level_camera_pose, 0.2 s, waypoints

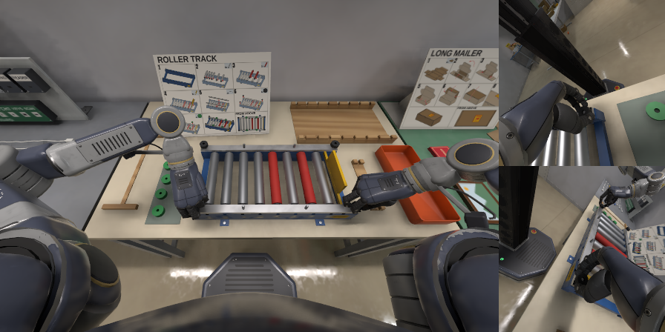R 304 468 174, 0 100 -2, -100 0 3, 16, tips 13 30 123, 24 56 124, 4 65 126, -10 41 57, -21 41 51. L -160 468 179, 0 100 0, -27 0 96, 14, tips 27 -33 123, 23 -63 125, 4 -60 124, -9 -41 57, -21 -41 52. Base. Head 0 56. Camera 555, 0 83 56, 100 0 0
R576617293500600498400500503016t500500500i500500500m500500500r500500500l500500500 L460617295500600500473500596014t500500500i500500500m500500500r500500500l500500500 B500500500 E500500

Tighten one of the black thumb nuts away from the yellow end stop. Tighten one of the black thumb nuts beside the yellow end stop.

R576617295500600500400500503001t508522492i498493497m501483493r499501499l501499501 L460617295500600500473500596001t489477491i499511496m501509496l501501501 B500499500
